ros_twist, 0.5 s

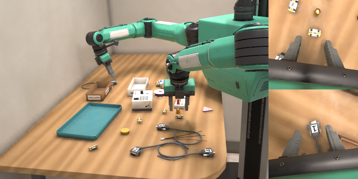R 397 -560 62, -32 5 -95, 14 99 1, 50. L 362 -8 58, -15 -24 -96, -84 54 -1, 48. Base. Camera 1001 885 557, -42 -83 -36, -88 47 -7

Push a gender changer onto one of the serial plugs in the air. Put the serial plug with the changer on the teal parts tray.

right_twist: {linear: {x: -0.002, y: 0.003, z: -0.078}, angular: {x: 0.04, y: 0.32, z: 0.06}}
right_gripper: {position: 0.050}
left_twist: {linear: {x: -0.017, y: -0.016, z: -0.077}, angular: {x: 0.00, y: 0.00, z: 0.01}}
left_gripper: {position: 0.048}
cmd_vel: {linear: {x: 0.000, y: 0.000}, angular: {z: 0.000}}
